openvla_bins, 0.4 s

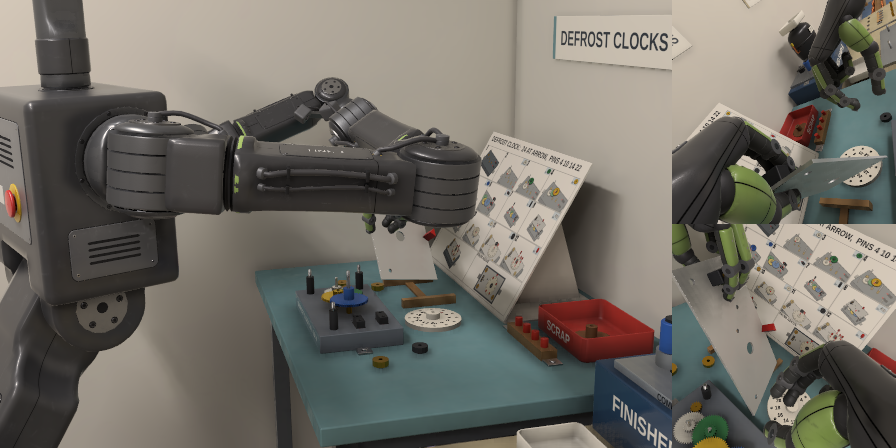R 74 0 1383, -19 84 51, 85 -12 51, 21, tips 15 29 125, 24 65 126, 6 65 125, -10 40 66, -21 39 60. L 97 -69 1533, 25 97 -2, -64 18 75, 0, tips 16 -37 124, 23 -54 125, 8 -51 121, -11 -43 56, -22 -42 51. Base. Camera 514, -3 -97 -24

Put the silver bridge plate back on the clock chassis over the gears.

149 108 156 169 124 170 160 128 115 128 128 140 128 127 139 127 128 128 128 128 128 128 128 128 128 128 128 128 0 128 128 128 128 128 128 128 128 128 128 128 128 128 128 128 128 128 128
